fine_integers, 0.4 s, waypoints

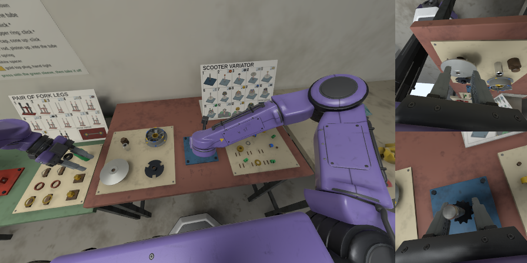R 475 -77 59, 57 -4 -82, -7 -100 0, 44. L 415 391 105, -15 -55 -82, 96 -27 0, 40. Base. Head -9 53. Camera 124 -11 605, 60 -9 -79, -15 -99 0
47525,-7652,5946,29734,-1107,9369,4401,41539,39140,10462,21426,16270,-6771,4042,0,0,0,-1498,9189

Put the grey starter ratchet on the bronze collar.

47528,-7642,5965,29733,-1099,9369,5601,41569,39145,8212,21426,16271,-6771,4042,1,1,0,-1495,9188
